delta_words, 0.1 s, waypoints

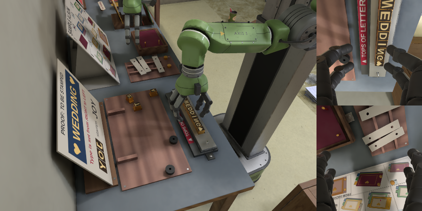R -92 483 878, 0 100 0, -2 0 -100, 126, tips 18 -74 147, 18 74 147, -18 74 147, -18 -74 147. L 108 562 506, 4 99 -13, 96 0 28, 57, tips 18 36 147, 18 -36 146, -18 -36 146, -18 36 147. Base. Camera 633, 1 72 69, 100 -1 0

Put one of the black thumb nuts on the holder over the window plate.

R left 1 down 1 ccw 1 L left 24 down 1 near 41 tipnear 10 tipright 3 open 1t500500500i500500500m500500500r500501500 B500500500
